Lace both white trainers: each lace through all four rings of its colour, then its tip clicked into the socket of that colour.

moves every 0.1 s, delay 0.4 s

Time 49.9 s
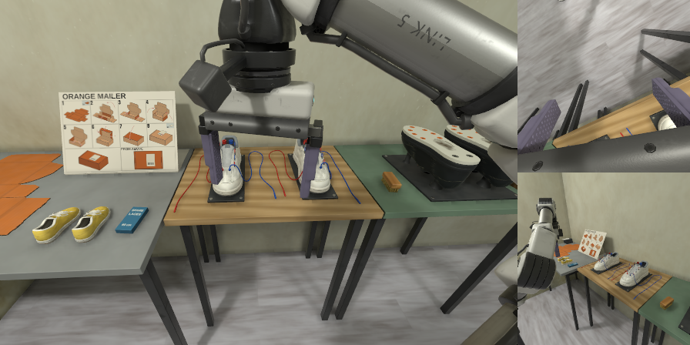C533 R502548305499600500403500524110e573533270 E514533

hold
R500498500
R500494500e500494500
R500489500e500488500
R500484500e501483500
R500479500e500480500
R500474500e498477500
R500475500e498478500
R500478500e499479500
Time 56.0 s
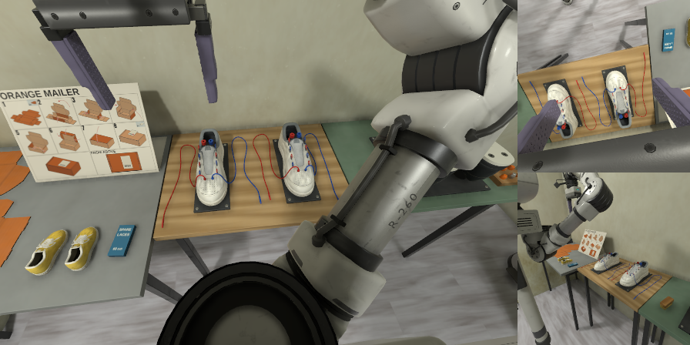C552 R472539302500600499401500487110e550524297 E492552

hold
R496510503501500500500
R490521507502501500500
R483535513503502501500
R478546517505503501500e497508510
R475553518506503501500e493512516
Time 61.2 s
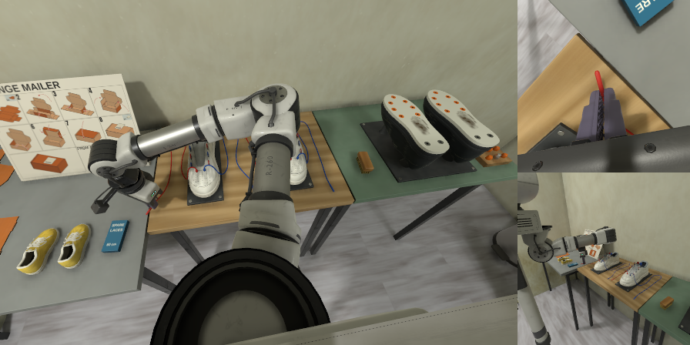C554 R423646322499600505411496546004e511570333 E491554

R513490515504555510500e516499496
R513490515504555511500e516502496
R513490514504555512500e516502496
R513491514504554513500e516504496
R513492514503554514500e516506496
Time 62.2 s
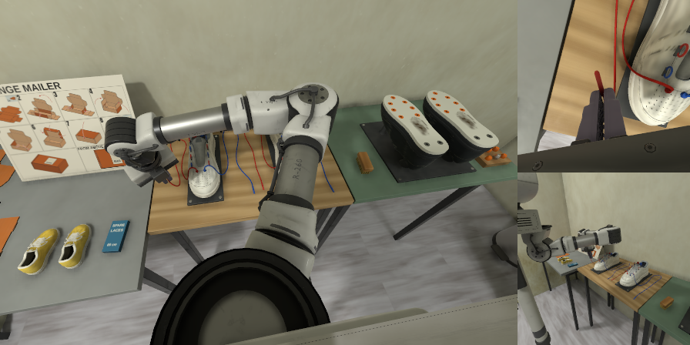C554 R436633336495597524583490556004e528568329 E491554

R514499508501553519500
R514499508501552520500
R516499509501550520500
R522500512500540515500
R525501513500527510500
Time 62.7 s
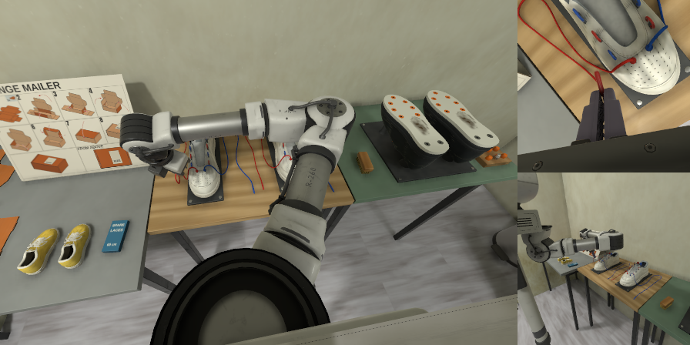C554 R443631341494595532590519461004e536574326 E491554

R517501508500514505500
hold
hold
R500500500500500500500
R500501501499500501500
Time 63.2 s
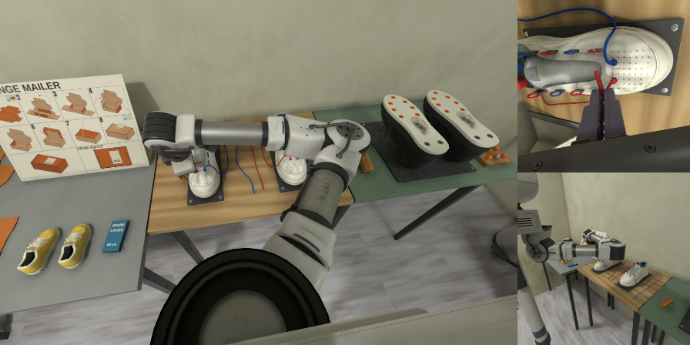C554 R453630347494593537529537412004e546584321 E491554

R498505503498498506500
R497508505497495510500
R498509505497494512500
R499508503496495512500
R501505503496499508500
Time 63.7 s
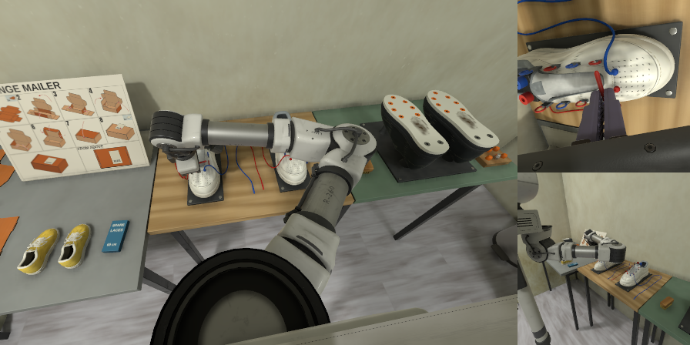C554 R454631348494593537524537410004e548585320 E491554

R504503503496502502500
R507502503495505497500
R509502505495508494500
R511503506495510491500
R511502505495510489500
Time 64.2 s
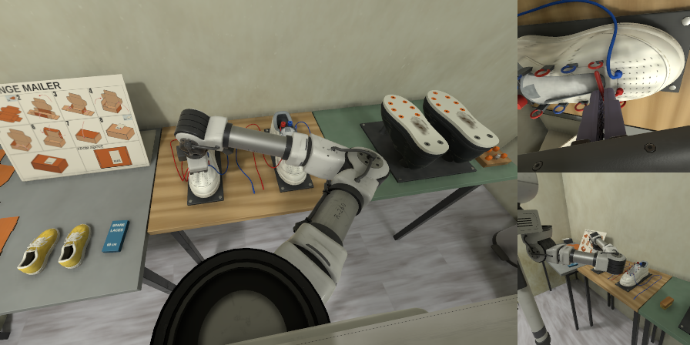C554 R453634350474592531523537410004e556594312 E491554

R508500503497506490500
R504500501500503493510
R502500500500501496506
hold
hold
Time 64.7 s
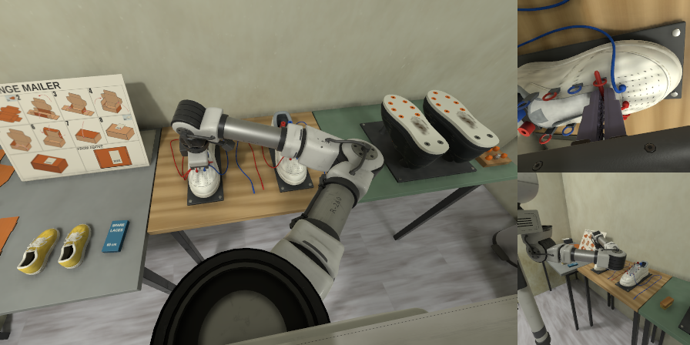C554 R458635352489596524514526404004e552590316 E491554

hold
hold
hold
hold
R500499500
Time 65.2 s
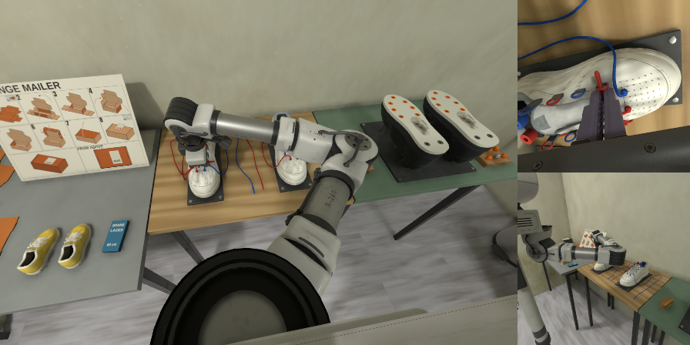C554 R459635352496597524513524404004e549587319 E491554

R500495498
R500490496502500500503
R503491496508500501500
R505495498513500502500
R504499499510500502500
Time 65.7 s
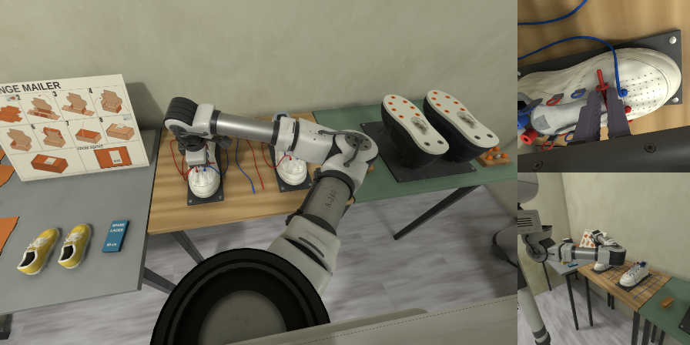C554 R459635352496597523513524404009e549587319 E491554

hold
hold
R500500500500500500500
hold
hold
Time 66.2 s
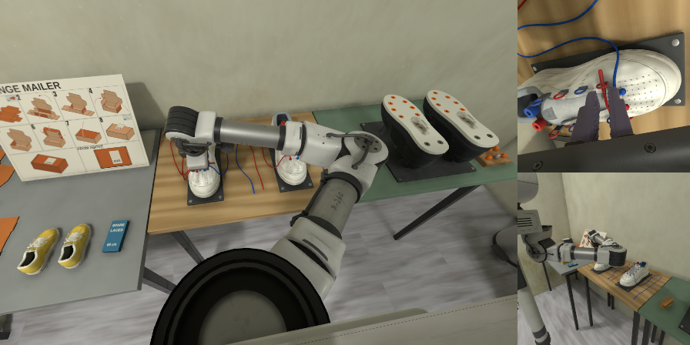C554 R461632351494593536512537408012e553586316 E491554

hold
hold
hold
hold
hold
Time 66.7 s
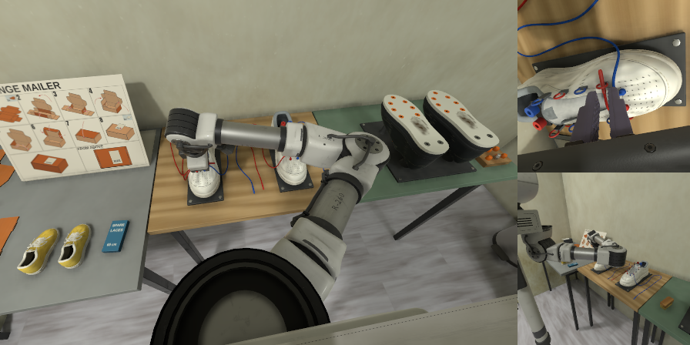C554 R461632351494593537512537408012e553586316 E491554

hold
R511501502499497508500
R521504503498494516500
R518508505498494518500
R507513506498495514500
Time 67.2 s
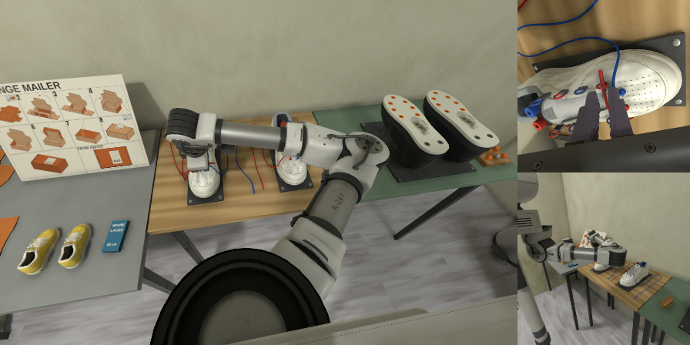C554 R461632351494593537512537408012e553586316 E491554

R499514505499497508500
R497511503
R498505502500499500500
R497505502499500499488
hold
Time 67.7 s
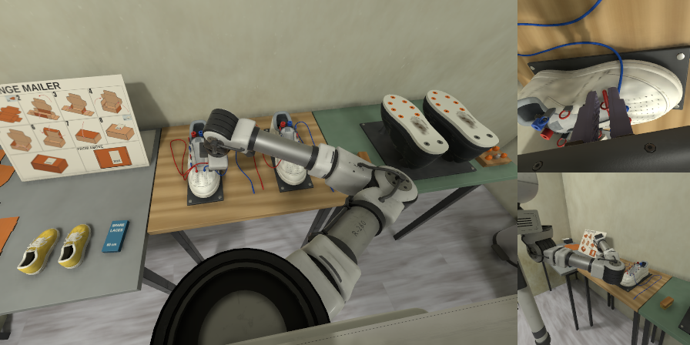C554 R467635353471590533511538408012e566598301 E491554

R498505501500500500500
hold
hold
hold
hold
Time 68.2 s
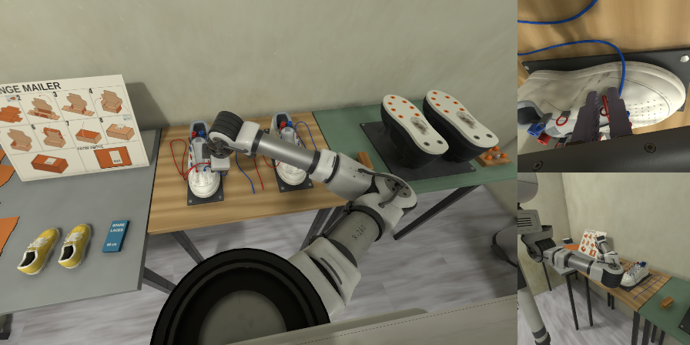C553 R466637353468590531512536408007e566600300 E491554

R508502504501503489500
R520500504500506480500
R533501494494509481500
R539503480488512487500
R535511466485510493500
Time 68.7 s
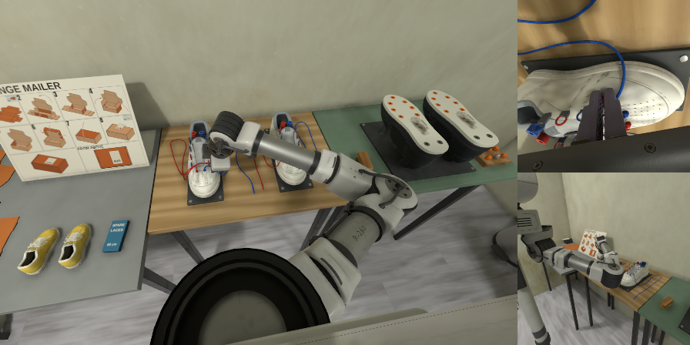C553 R466636353469590532512537408004e567600300 E491554

R526519457484507496500
R520525452485503497500
R515526456486501497500
R509524481490500498500
R504521508495500499500
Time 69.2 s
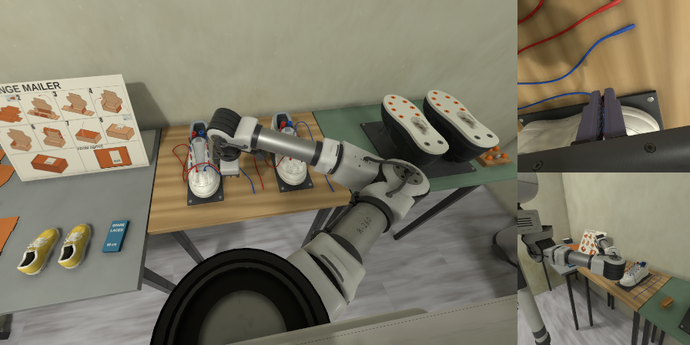C554 R483640344496598518505518402004e568590301 E491554

R501519518498500500500
R500515515500500500514
R500508509
R500503503500500500500
hold
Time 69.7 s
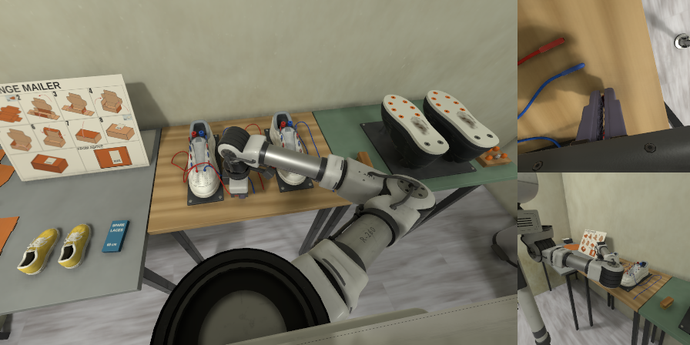C554 R488653334500600500503500400004e571595296 E491554

hold
hold
R499500501
R496496501
R491492501
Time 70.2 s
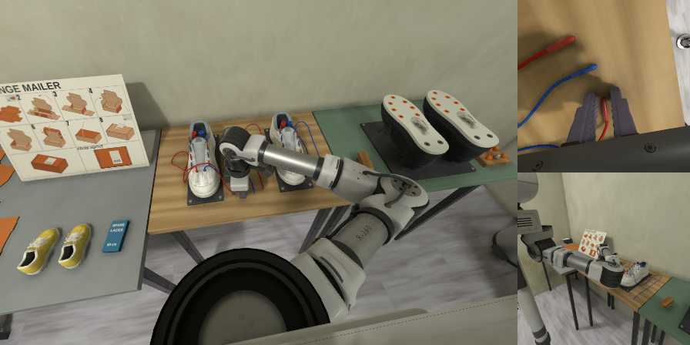C554 R488655336500600499503500400018e569597297 E491554

R484493502
R480497503
R486500503
R495500501
hold
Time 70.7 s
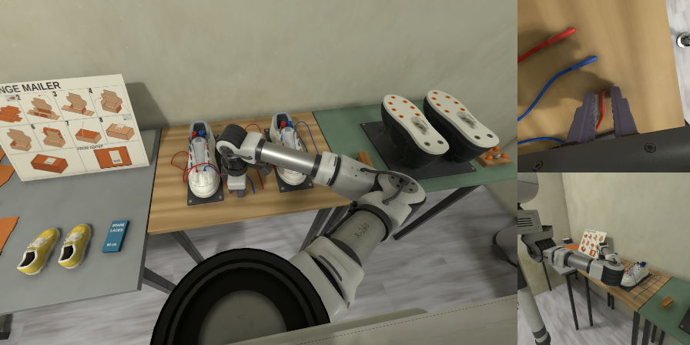C554 R486653337500600500503500400018e568596299 E491554

hold
hold
hold
hold
R499500502500510500500
